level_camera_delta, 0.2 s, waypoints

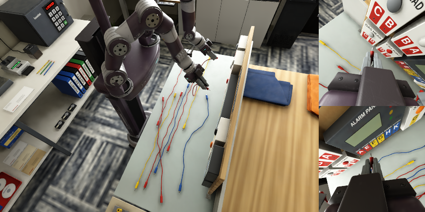R 156 789 622, 58 74 -33, -67 21 -72, 11. L 240 794 847, 66 75 -11, 11 -24 -97, 11. Base. Camera 1031, -10 84 54, 99 12 0

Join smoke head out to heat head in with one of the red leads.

R521485552503485498489 L506485505497517500489
